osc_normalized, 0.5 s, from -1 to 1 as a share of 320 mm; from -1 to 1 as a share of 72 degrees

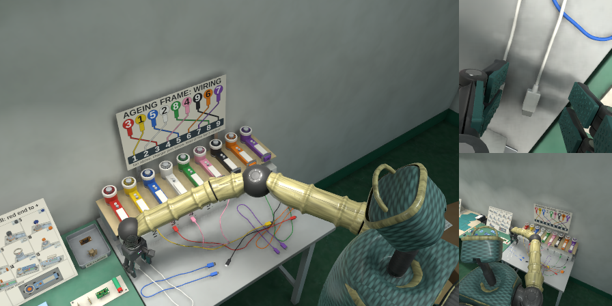R 828 296 36, 1 0 -100, -6 100 0, 66. Camera -10 711 1464, 49 -54 -68, -73 -69 2

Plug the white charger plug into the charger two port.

[0.000, -0.001, -0.044, 0.000, 0.000, 0.000, 0.47]
